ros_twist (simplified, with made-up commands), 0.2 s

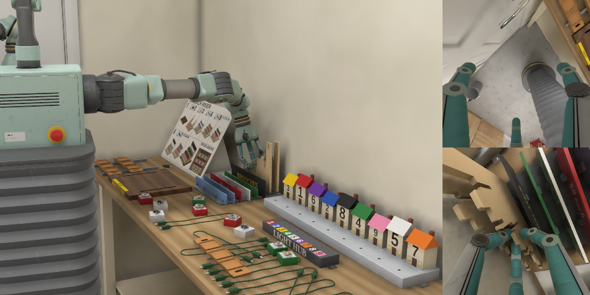R 323 -761 87, -21 -22 -95, 71 63 -31, 13, tips 0 -15 147, 13 8 147, -13 7 147. L 614 69 340, 0 0 -100, 0 -100 0, 142, tips 0 82 147, 71 -41 147, -71 -41 147. Base. Camera -1638 -74 666, 93 -27 -24, -27 -96 1

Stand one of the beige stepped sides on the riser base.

right_twist: {linear: {x: 0.000, y: 0.000, z: 0.000}, angular: {x: 0.00, y: 0.00, z: 0.00}}
right_gripper: {position: 0.000}
right_thumb: {thumb_x: 0.000, thumb_y: 0.013, thumb_z: 0.000}
right_index: {index_x: 0.004, index_y: 0.005, index_z: 0.003}
right_middle: {middle_x: 0.014, middle_y: -0.009, middle_z: 0.001}
left_twist: {linear: {x: 0.000, y: 0.000, z: 0.000}, angular: {x: 0.00, y: 0.00, z: 0.00}}
left_gripper: {position: 0.142}
left_thumb: {thumb_x: 0.000, thumb_y: 0.000, thumb_z: 0.000}
left_index: {index_x: 0.000, index_y: 0.000, index_z: 0.000}
left_middle: {middle_x: 0.000, middle_y: 0.000, middle_z: 0.000}
cmd_vel: {linear: {x: 0.000, y: 0.000}, angular: {z: 0.00}}
